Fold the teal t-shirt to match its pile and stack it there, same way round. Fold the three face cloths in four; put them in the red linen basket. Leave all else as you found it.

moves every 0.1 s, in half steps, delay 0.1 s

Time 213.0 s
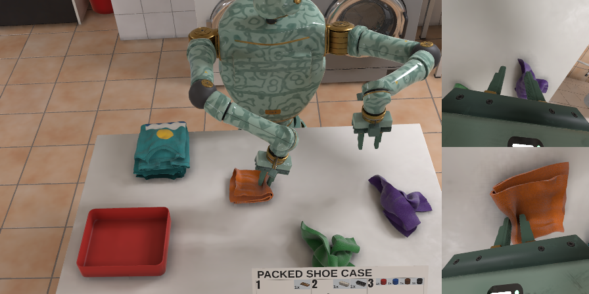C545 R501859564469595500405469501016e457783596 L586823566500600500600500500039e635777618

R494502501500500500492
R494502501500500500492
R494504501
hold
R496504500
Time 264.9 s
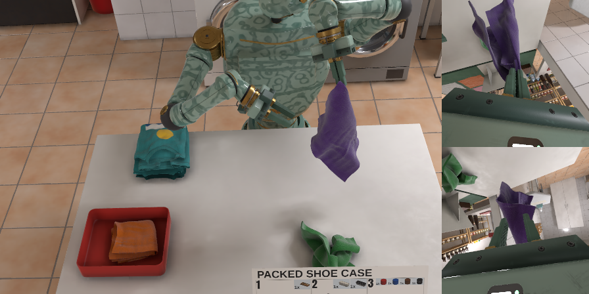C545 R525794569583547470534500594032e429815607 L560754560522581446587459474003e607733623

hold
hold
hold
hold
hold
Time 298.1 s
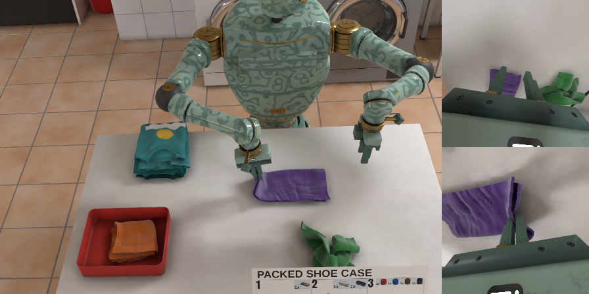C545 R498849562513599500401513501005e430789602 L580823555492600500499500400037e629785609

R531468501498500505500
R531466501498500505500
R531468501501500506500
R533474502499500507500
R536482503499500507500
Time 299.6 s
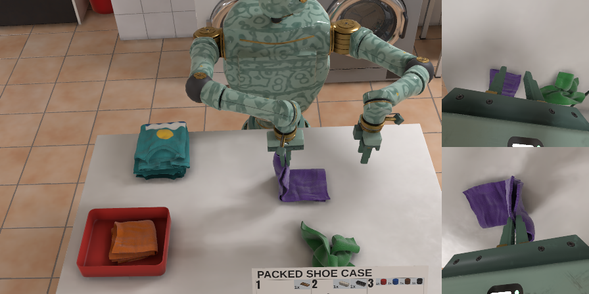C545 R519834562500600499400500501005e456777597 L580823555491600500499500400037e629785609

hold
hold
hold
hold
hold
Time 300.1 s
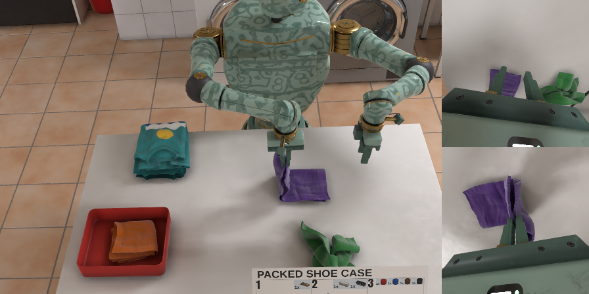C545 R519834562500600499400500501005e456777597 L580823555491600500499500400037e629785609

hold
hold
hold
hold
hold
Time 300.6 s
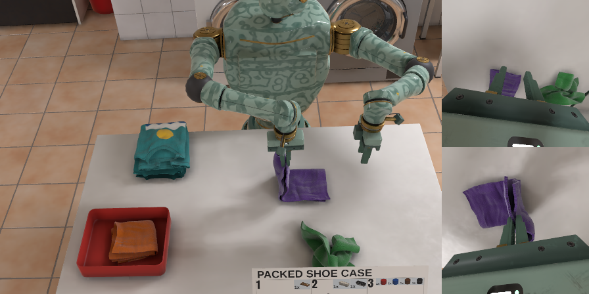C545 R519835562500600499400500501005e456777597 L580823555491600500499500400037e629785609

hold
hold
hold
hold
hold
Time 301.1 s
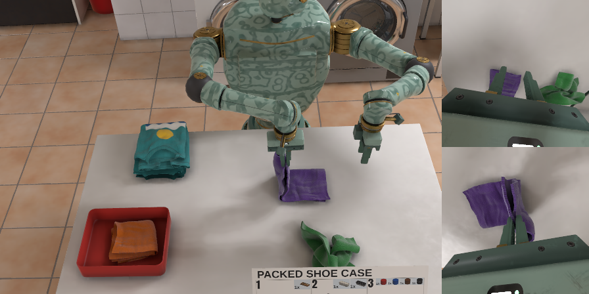C545 R519835562500600499400500501005e456777597 L580823555491600500499500400037e629785609

hold
hold
R517510502499500503500 L512496500
R535520501501500506500 L526492501
R544524500499500507500 L533492502
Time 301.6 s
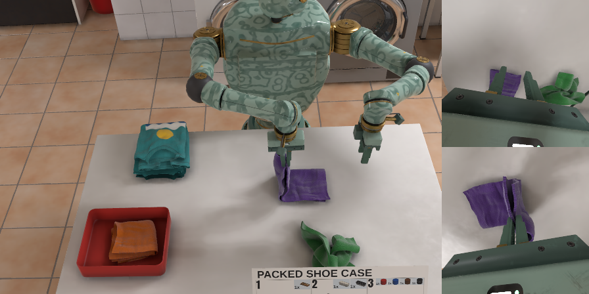C545 R520835562500600499400500501005e457778597 L581823555492600500499500400037e629785609

R542524501498500505500 L531492501
R540524502498500505500 L528490500
R539524501499500507500 L528490500
R537526500 L524494502
R531530501499500503500 L515498503
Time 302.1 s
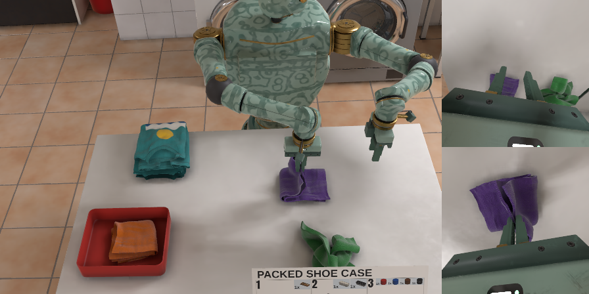C545 R532842562493600500400493501005e473781598 L589821554491600500499500400037e633784612

R526530501 L510500501500500500500
R525530500499500503500 L510500501
R526530501 L512498500
R526530501499500503500 L512498500
R526530501 L510498501
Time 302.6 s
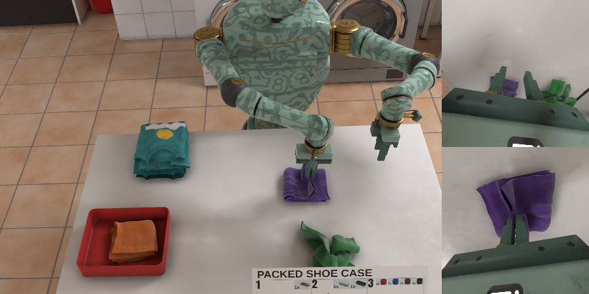C545 R540851561491600500400491501005e484787600 L593821555491600500499500400037e634785614

R526528501500500500510 L510500501
R517516502500500500505
R510502501499500498514 L501498502
R507496501500500496500
R508496502499500494509
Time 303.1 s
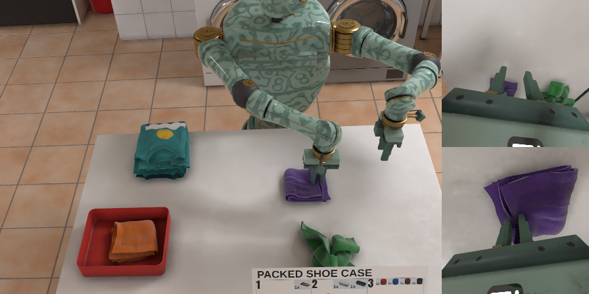C545 R545856561491600500400491501019e491791602 L595821555491600500499500400037e635785614

R510496501499500494500
R509492500500500491500
R509480500501500490500
R507466501500500491500
R508460502500500491500
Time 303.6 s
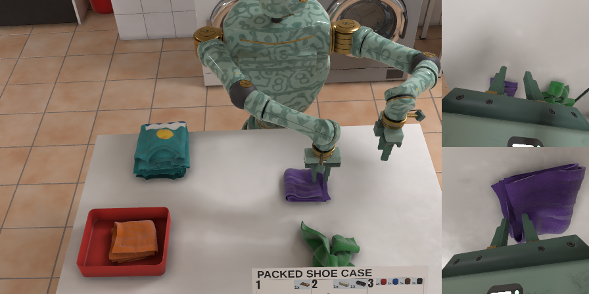C545 R548854561498600500400498501028e489791602 L595820555491600500499500400037e635785614

R508462502500500491503
R505478502
hold
R500498500
hold
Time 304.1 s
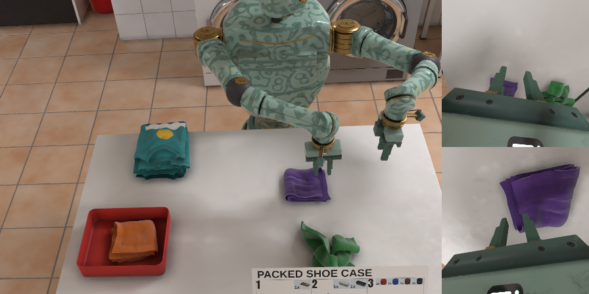C545 R549847561503600499400503501031e487787601 L595820555491600500499500400037e635785614

hold
hold
R470484501501500493503e449502483
R441470501499500487507
R427462500498500485500
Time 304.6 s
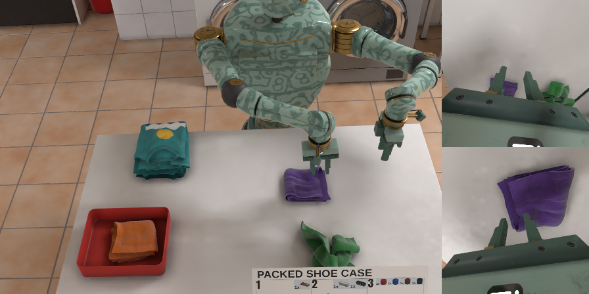C545 R545845561506600500400506501038e483787599 L595821555491600500499500400037e635785614

R430466503501500486504
R434484501501500486500
R431502500500500484504
R428510499501500481500
R434508501502500483500
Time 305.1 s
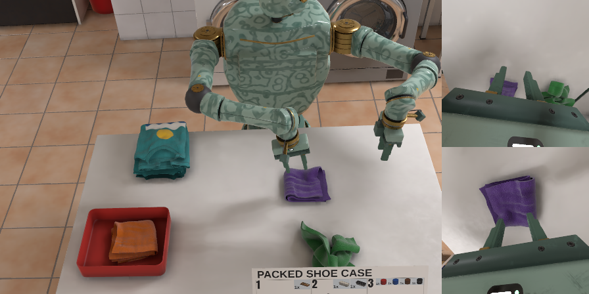C545 R526841561521598499402521501046e454788596 L595821555491600500499500400037e635785614

R460504502501500490500
hold
R500500500
L501500502
R500502500
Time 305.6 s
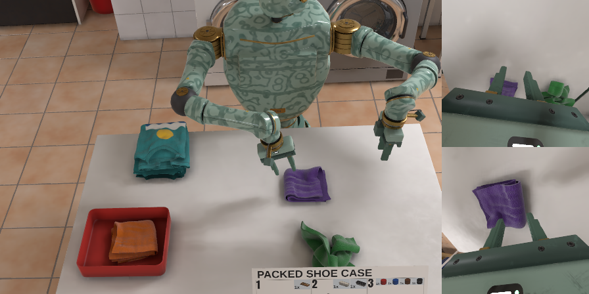C545 R519842561528596499404528501046e442792598 L595820555491600500499500400037e635785614

R501514502
R501530502499500498500
R498536501
R498538501501500497500
R501536502501500497500
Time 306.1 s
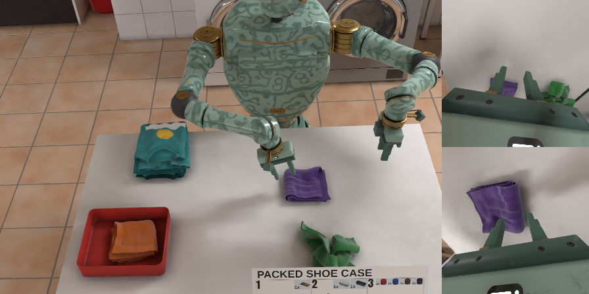C545 R519849561529596499404529501046e441795599 L595821555491600500499500400037e635785614

R501536502501500497500
R500536500
R498534501499500498496
R501520502
R503506501499500498494
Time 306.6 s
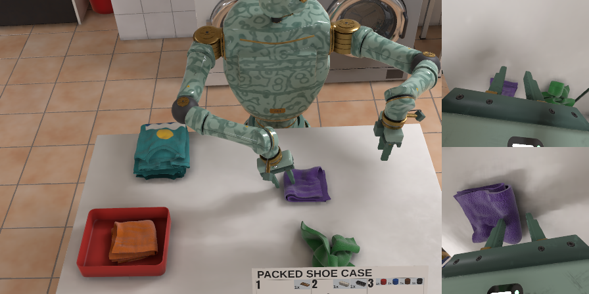C545 R519859562531595500405531501042e441802600 L595821555491600500499500400037e635785615

R504500500
R505502502500500500495
R505502502
R505500502500500500496
R505500502
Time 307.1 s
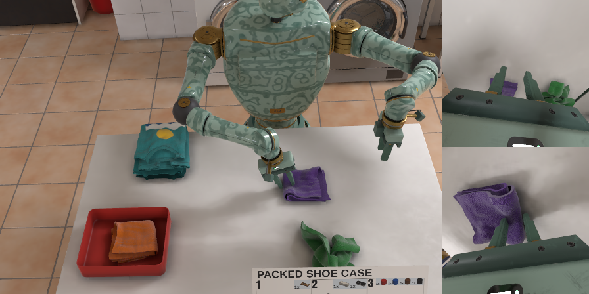C545 R521859562531595500405531501028e442803600 L595821555491600500499500400037e635785615

R504502500500502500492
R504502500
R505502502500500500496
R505500502
R505500502500500500493
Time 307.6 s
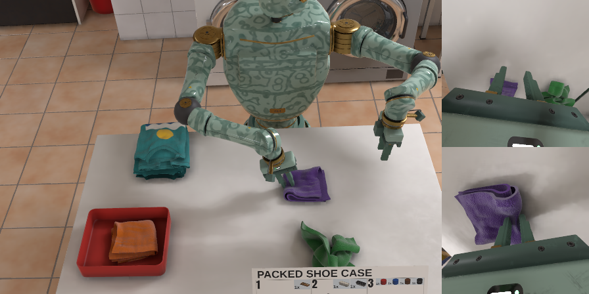C545 R522859561531595499405531501018e443803599 L595821555491600500499500400037e635785614

R505500502
R505500502500500500496
R505498502
R505498502
hold
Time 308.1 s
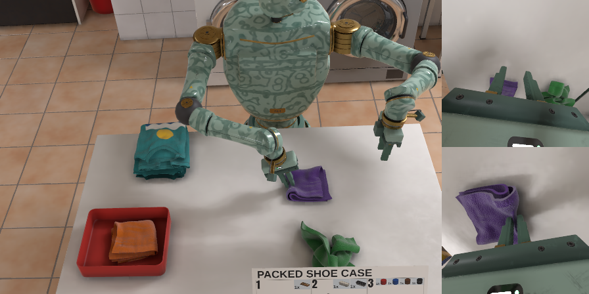C545 R523859561531595499405531501009e444803599 L595821555491600500499500400037e635785614

hold
R501500502500500500497
hold
hold
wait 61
R500500500498500501508
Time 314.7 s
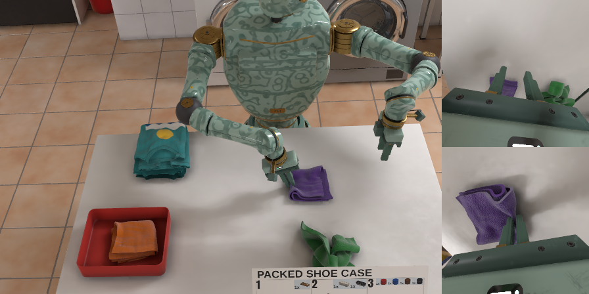C545 R524859561531595499405531501006e444803599 L595821555491600500499500400037e635785615

R498498501
R497494502500500500510
R492494502
R491496500500498500510
R488496500
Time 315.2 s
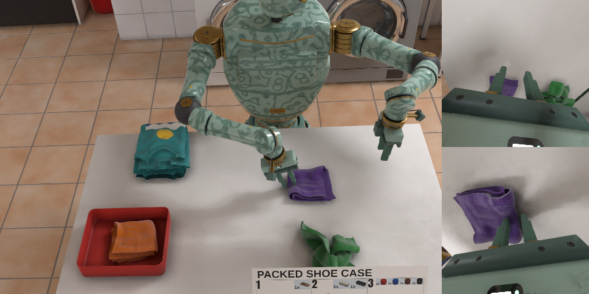C545 R523858562531595499405531501034e443802599 L595821555491600500499500400037e635785615

R488496500500500500508
R489496501
R491494500
R496484500499500507500
R499472503500500512500
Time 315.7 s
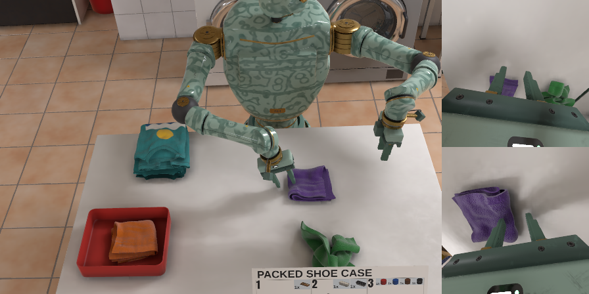C545 R520857561531595499405531501042e441802600 L595821555491600500499500400037e635785615

R501466502501500513500
R501466502500500516500
R511468503500500521500
R520470503501500527500
R526472501502500531500
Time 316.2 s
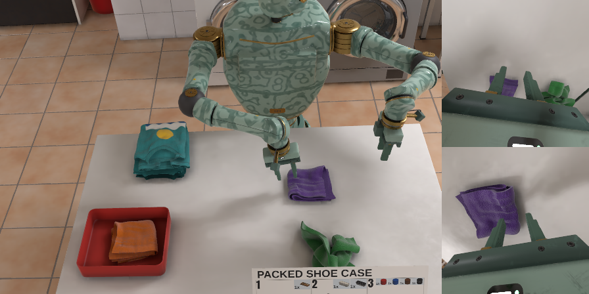C545 R521849561515599500401515501042e448792597 L595821555491600500499500400037e635785614

R527472503500500532500
R525472504499500531500
R523472503498500529500
R514482501498500517500
hold
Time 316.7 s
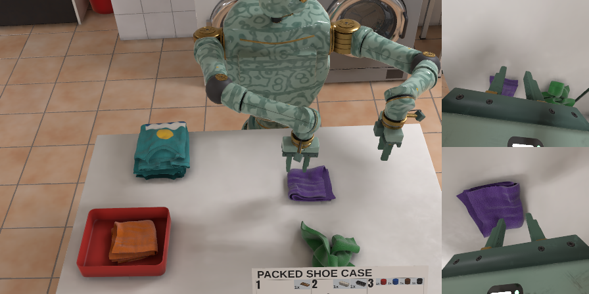C545 R528841562487599500401487501042e471780597 L595821555491600500499500400037e635785614

R498498501500500500500
hold
B500501500
B500508500
B499521500
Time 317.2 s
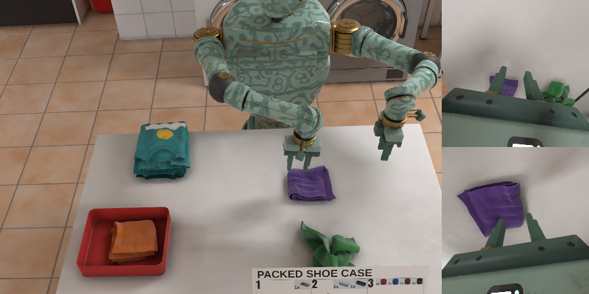C545 R528841562486599500401486501042e473779598 L595820555491600500499500400037e635785614

B499533500
B499538501
B499536501
B499526500
B499512499
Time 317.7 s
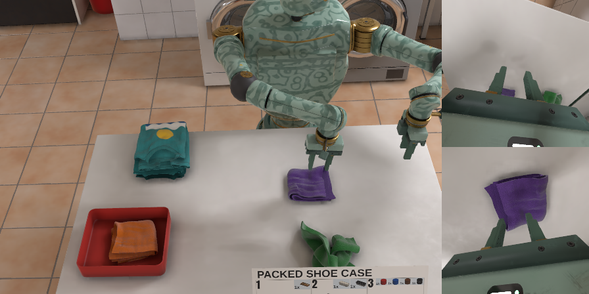C545 R547841562486599500401486501042e490779598 L613821555491600500499500400037e652785615

hold
hold
hold
hold
hold
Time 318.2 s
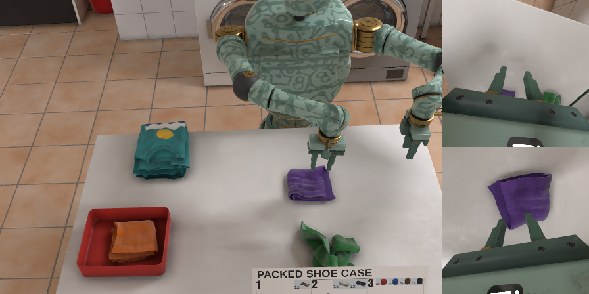C545 R548841562486599500401486501042e493779598 L614821555491600500499500400037e655785615

hold
R505520502499500503510
R512542500501500506520
R513552499501500506500
R512548500499500507500
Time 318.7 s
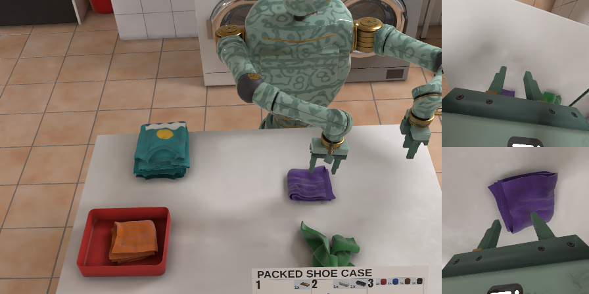C545 R549847562483599500401483501062e496782598 L614821555491600500499500400037e655785615

R505536502
R503526501
R500524500
R498522501
R498520501
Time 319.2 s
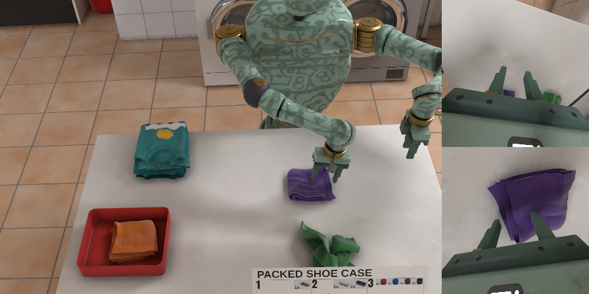C545 R550856561481598500402481501062e500788599 L614821555491600500499500400037e655785615

R500520500500500500495
R498512501
R496504500500500500495
R494502501
R494502501499500498493
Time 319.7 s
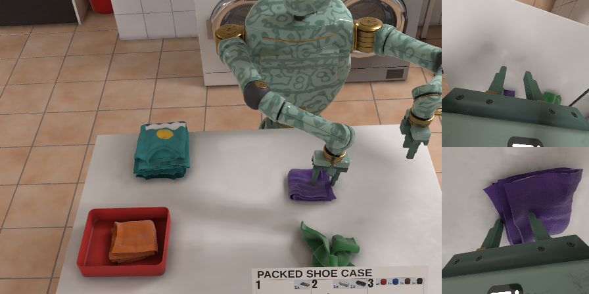C545 R550859561481598500402481501053e500791599 L614820555491600500499500400037e655785615

R494502501
R496502500500500500496
R496502500
R494502501502500499494
R493500499
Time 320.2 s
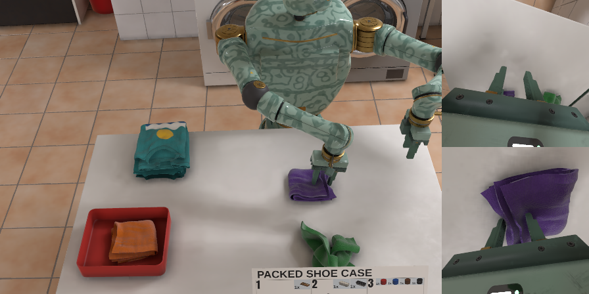C545 R548859561480598500402480501037e499790599 L614821555491600500499500400037e655785615

R493502499499500498495
R494502501
R494500501500500500495
R493502499
R494502501502500499495
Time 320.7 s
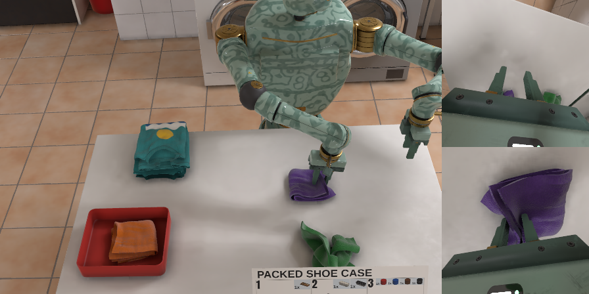C545 R547859561481598500402481501028e497790598 L614821555491600500499500400037e655785615

R494500501
R494502501500500500492
R494502501
R494502501500500500493
R493502499
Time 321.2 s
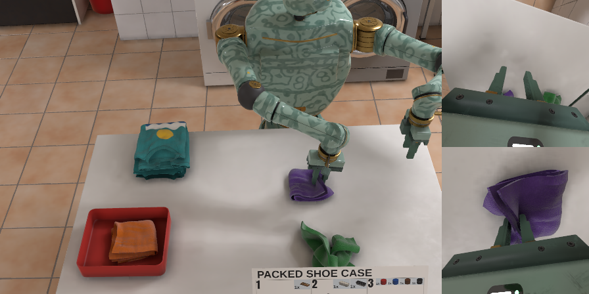C545 R546859561481598500402481501017e496789598 L614820555491600500499500400037e655785615

R494504501500500500492
R492504502500500500492
hold
hold
R497506502502500499494
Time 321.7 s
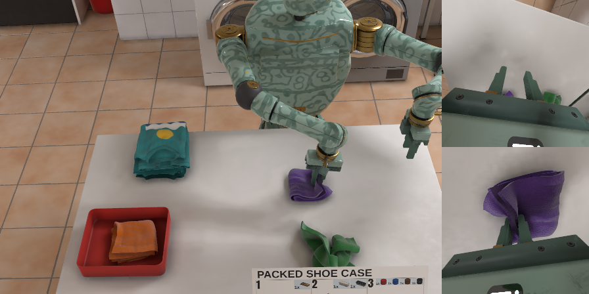C545 R544858561481598500402481501013e494789598 L614821555491600500499500400037e655785615

hold
hold
hold
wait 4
R490484503
R483464503
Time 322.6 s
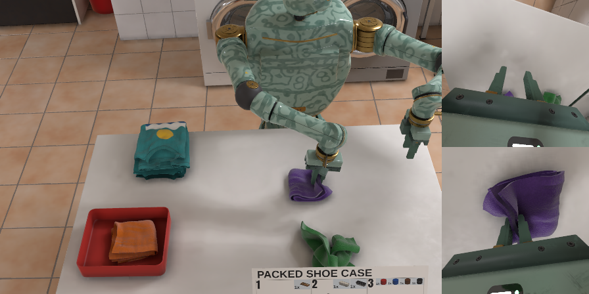C545 R544858561481598500402481501013e494789598 L614821555491600500499500400037e655785615

R480454502
R482450501
R482446501
R483446503500500500500
R482446501
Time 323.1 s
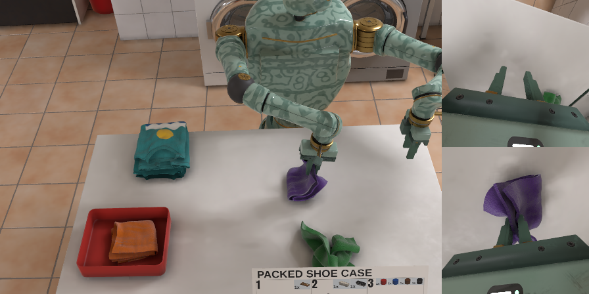C545 R539844561482598500402482501012e487779597 L614821555491600500499500400037e655785615

R482446501
R482446501499500498500
R485450502
R489468501
hold
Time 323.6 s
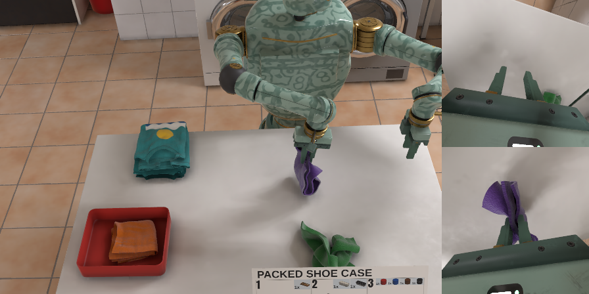C545 R535831561483599499401483502012e482772598 L614820555491600500499500400037e655785615

hold
hold
hold
hold
hold
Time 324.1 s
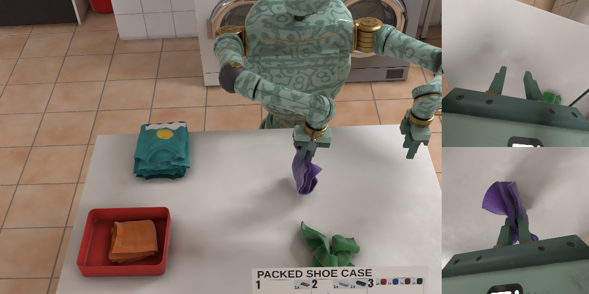C545 R535831561483598500402483502012e482771599 L614821555491600500499500400037e655785615

hold
hold
hold
hold
hold
